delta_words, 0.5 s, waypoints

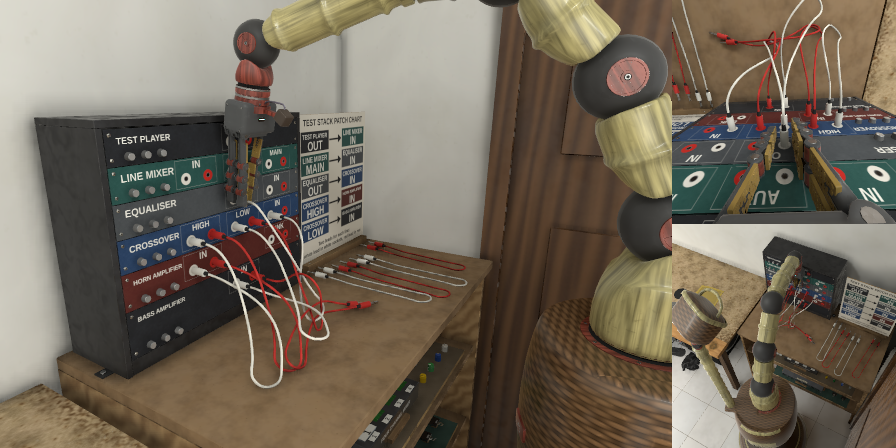R -182 182 890, -15 98 10, -52 1 -85, 25. Base. Camera 461, 0 27 96, 100 0 0

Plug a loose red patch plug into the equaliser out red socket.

R right 88 up 21 near 1 tipnear 3 cw 21 tipright 2 B500500500
